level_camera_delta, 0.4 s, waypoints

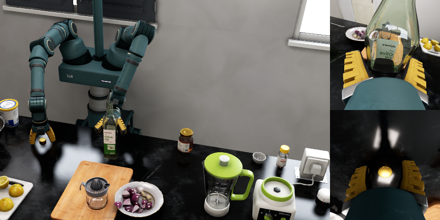R -508 1229 1565, 0 100 0, 96 0 27, 61. L -184 1112 1493, -4 24 -97, -100 0 5, 79. Camera 1245, 3 55 83, 100 -5 0

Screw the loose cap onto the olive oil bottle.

R500500500500500500460 L499500500500500500470
